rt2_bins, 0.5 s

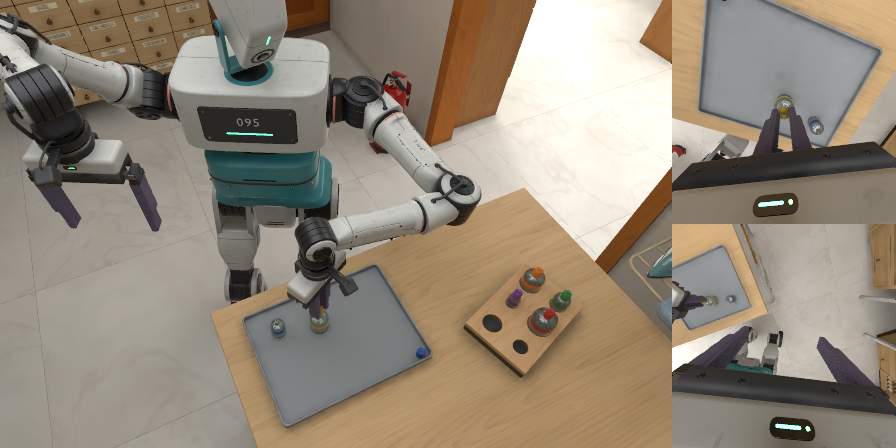R 439 -179 1230, 0 0 -100, 0 -100 0, 128. L 436 162 936, 0 0 -100, 82 -57 -1, 18. Base. Camera 918 208 1871, -61 -2 -80, -4 100 1

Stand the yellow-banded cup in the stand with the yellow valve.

0 128 128 128 128 128 128 0 128 128 114 128 128 128 255 128 128 128
